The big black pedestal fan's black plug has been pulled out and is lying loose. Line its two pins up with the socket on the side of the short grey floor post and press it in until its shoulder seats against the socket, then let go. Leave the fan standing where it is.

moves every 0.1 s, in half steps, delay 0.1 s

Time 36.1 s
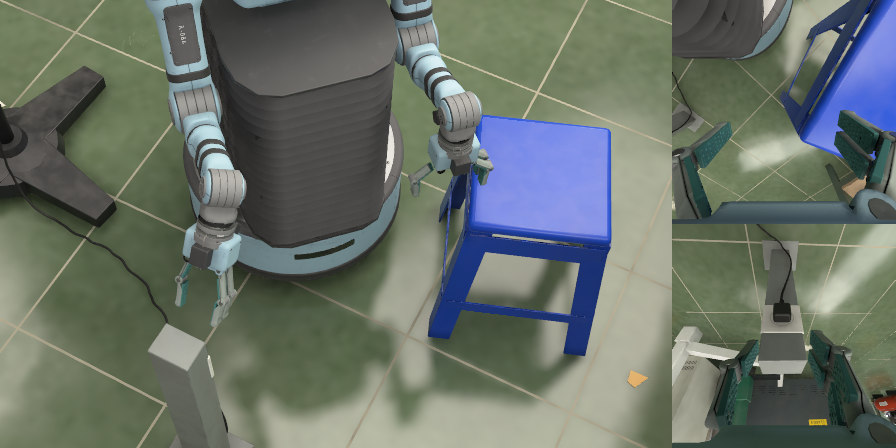C559 R441906450479585451590497457064e436875533 L553921523500600500595500531120e535880578

hold
hold
hold
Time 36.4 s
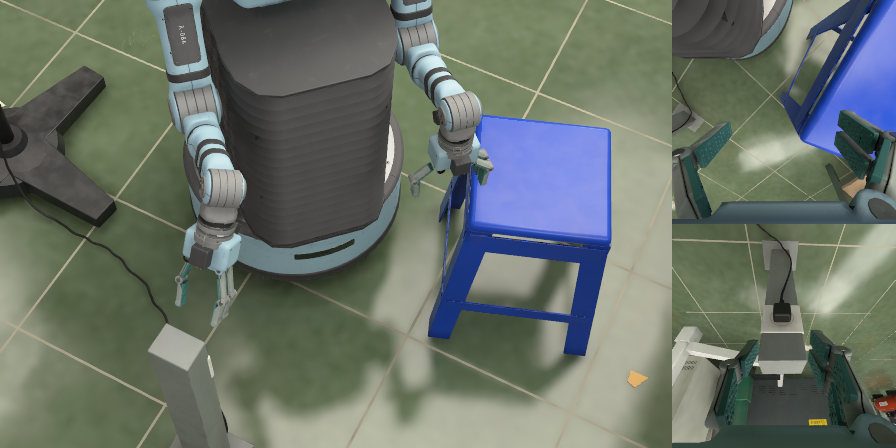C559 R441906450479585451590497457064e436875533 L553921523500600500595500531120e535880578

done
